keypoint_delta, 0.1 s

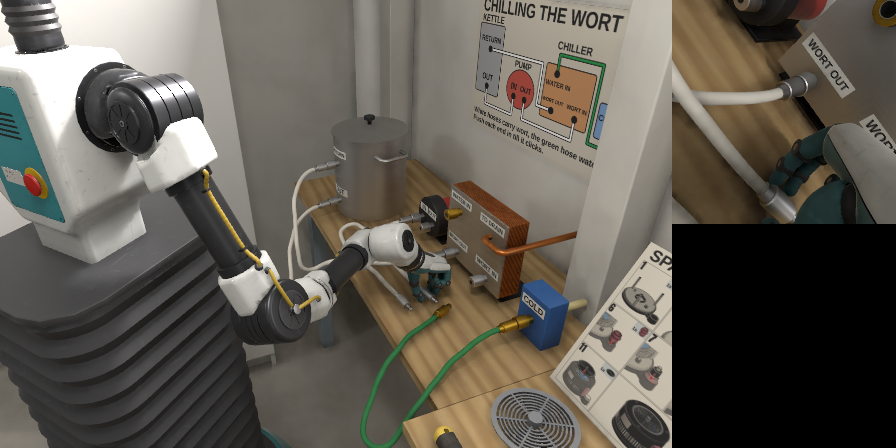R 171 708 867, 9 100 -3, 75 -5 66, 26, tips 15 26 124, 24 67 126, 6 67 125, -10 40 66, -21 39 60. Base. Camera 726, -3 51 86, 100 5 0

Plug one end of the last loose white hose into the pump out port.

R500500500507501507494501495t500504500i500494500m500495500r500500500l500499500 B500500500
